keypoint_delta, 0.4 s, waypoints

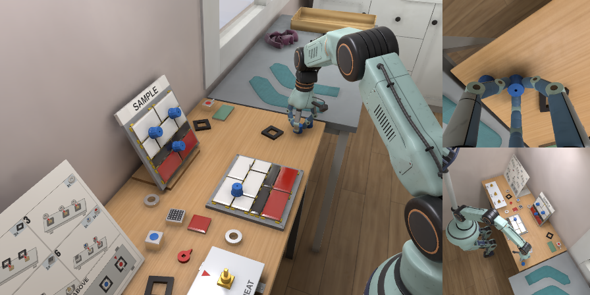R 269 708 1050, 0 100 -1, -99 0 -13, 23, tips 0 -20 146, 16 10 146, -17 10 146. Base. Camera 732, 0 61 79, 100 1 0

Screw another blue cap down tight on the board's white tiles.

R500491500485500498514500502t500512495i484491492m516491492 B500500500
